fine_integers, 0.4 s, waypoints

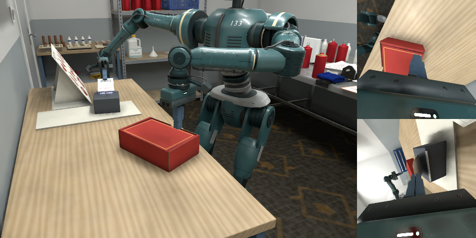R 346 -540 136, 53 77 -35, -20 -29 -94, 0. L 541 139 161, 2 -1 -100, 100 3 1, 0. Base. Camera 1114 660 517, -68 -61 -40, -67 74 1
34582,-53999,13620,-18634,5838,-3977,13,54135,13904,16130,21737,22406,23,0,0,0,0

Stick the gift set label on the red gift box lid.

36021,-49757,18502,-20169,7443,-4135,0,54136,13902,16099,21736,22406,21,16,15,3,5
